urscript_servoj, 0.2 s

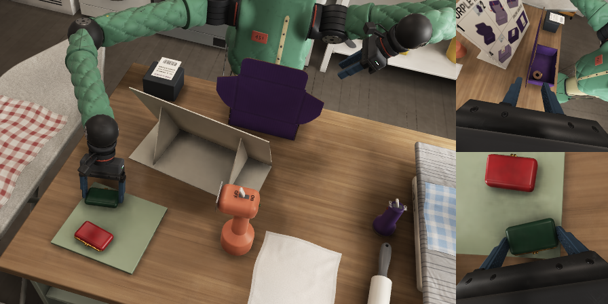R joints 95 50 -89 80 -98 77 28, 975 -416 26, 34 1 -94, 4 -100 0, 94. L joints 146 58 -121 111 -28 71 -51, 612 205 328, -7 -64 -77, -99 11 0, 40. Torso joints 505. Base. Camera 1640 -59 1060, -66 -2 -75, -14 99 9
servoj([1.6498, 0.8754, -1.5515, 1.3929, -1.7031, 1.3392, 0.4946]) # right
rq_move(37) # right
servoj([2.5506, 1.0082, -2.1054, 1.9457, -0.4839, 1.2405, -0.8931]) # left
rq_move(162) # left
set_torso([0.505])
set_base([0.000, 0.000, 0.0000])

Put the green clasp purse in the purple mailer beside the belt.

servoj([1.6726, 0.8728, -1.5642, 1.3884, -1.6897, 1.3489, 0.4911]) # right
rq_move(60) # right
servoj([2.5499, 1.0093, -2.1061, 1.9476, -0.4851, 1.2389, -0.8934]) # left
set_torso([0.506])
set_base([0.000, 0.000, 0.0002])
